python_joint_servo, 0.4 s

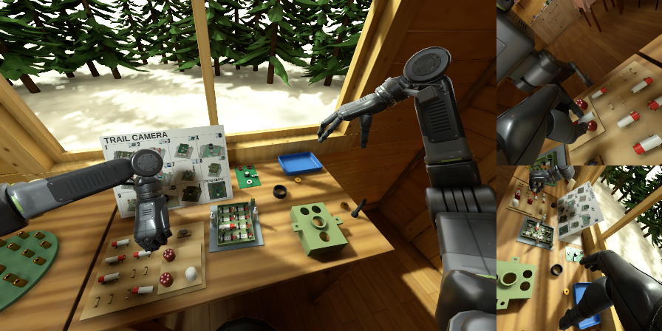R joints 66 55 -16 83 92 -110 -38, 461 -391 287, 0 0 -100, 50 87 0, 96, tips 15 -12 123, 21 106 124, 4 106 125, -13 107 122, -28 104 102. L joints 90 37 -95 95 119 -103 -120, 367 173 94, 0 0 -100, 100 -1 0, 1, tips 15 -36 124, 16 -59 125, 7 -45 63, -10 -41 57, -21 -41 52. Torso joints 291. Base. Camera 97 -20 562, 74 -17 -65, -22 -98 1
right.servo_j([1.148, 0.963, -0.285, 1.447, 1.602, -1.912, -0.657])
right.gripper.move(0.096)
right.move_thumb(0.015, -0.012, 0.123)
right.move_index(0.021, 0.106, 0.124)
right.move_middle(0.004, 0.106, 0.125)
right.move_ring(-0.013, 0.107, 0.122)
right.move_little(-0.028, 0.104, 0.102)
left.servo_j([1.563, 0.639, -1.666, 1.655, 2.071, -1.797, -2.100])
left.gripper.move(0.001)
left.move_thumb(0.015, -0.036, 0.124)
left.move_index(0.016, -0.059, 0.125)
left.move_middle(0.007, -0.045, 0.063)
left.move_ring(-0.010, -0.041, 0.057)
left.move_little(-0.021, -0.041, 0.052)
torso.move(0.291)
base.move(0.000, 0.000, 0.000)

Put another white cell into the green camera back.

right.servo_j([1.147, 0.965, -0.283, 1.450, 1.604, -1.912, -0.655])
left.servo_j([1.645, 0.313, -1.650, 1.347, 2.167, -1.854, -2.083])
left.gripper.move(0.000)
left.move_thumb(0.017, -0.053, 0.118)
left.move_index(0.019, -0.045, 0.120)
left.move_middle(0.007, -0.044, 0.063)
left.move_ring(-0.010, -0.042, 0.057)
left.move_little(-0.022, -0.042, 0.051)
